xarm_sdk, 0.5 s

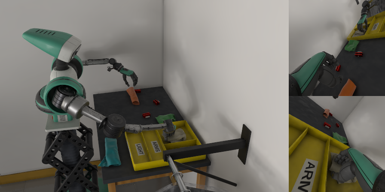R 582 -143 31, 5 15 -99, 30 94 16, 33, tips 15 23 124, 21 71 125, 4 71 125, -12 72 121, -27 73 109. L 445 356 184, 21 -14 -97, -80 54 -26, 34, tips 15 -22 124, 21 -71 125, 4 -72 125, -13 -72 122, -28 -74 109. Base. Camera 190 -1494 1069, 17 87 -47, 98 -20 -3
right.set_servo_cartesian([581.9, -143.1, 30.8, 171.0, -0.1, 162.1])
right.set_gripper_position(292)
right.move_thumb(15.2, 22.8, 124.5)
right.move_index(21.3, 70.6, 125.4)
right.move_middle(3.7, 70.8, 125.0)
right.move_ring(-12.4, 71.5, 121.3)
right.move_little(-27.5, 73.3, 109.1)
left.set_servo_cartesian([444.7, 356.3, 184.4, -165.1, 0.1, -124.0])
left.set_gripper_position(303)
left.move_thumb(15.3, -22.3, 124.1)
left.move_index(20.9, -71.3, 125.3)
left.move_middle(4.0, -71.8, 125.2)
left.move_ring(-12.5, -72.0, 121.6)
left.move_little(-27.7, -74.2, 109.4)
base.move(0.0, 0.0, 0.0)

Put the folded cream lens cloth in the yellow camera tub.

right.set_servo_cartesian([582.5, -143.1, 23.6, 171.0, -0.1, 162.1])
right.move_thumb(15.4, 23.0, 123.8)
right.move_index(21.3, 70.6, 125.3)
right.move_middle(3.7, 70.9, 125.0)
right.move_ring(-12.4, 71.9, 121.3)
right.move_little(-27.5, 73.0, 109.1)
left.set_gripper_position(308)
left.move_thumb(14.8, -21.4, 124.8)
left.move_index(21.1, -71.4, 125.9)
left.move_middle(4.0, -71.6, 125.1)
left.move_ring(-12.7, -71.3, 121.9)
left.move_little(-27.9, -73.4, 109.4)
base.move(0.1, 0.0, 0.0)
